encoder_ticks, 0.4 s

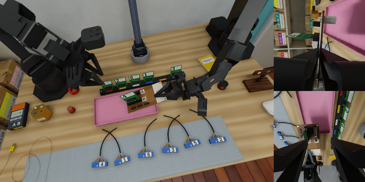R joints 45 -9 104 20 69 -49, 275 -161 223, -3 43 -90, -100 0 3, 36. L joints 45 21 113 111 47 -44, 326 9 122, 0 -96 -28, -2 28 -96, 1. Camera 576 -63 573, -54 1 -84, 18 98 -11
2563,1950,3228,2275,2831,1487,36,2558,2282,3339,3311,2583,1546,1

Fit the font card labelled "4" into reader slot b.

2514,1790,3347,2247,2910,1464,36,2704,2335,3166,3112,2375,1822,0
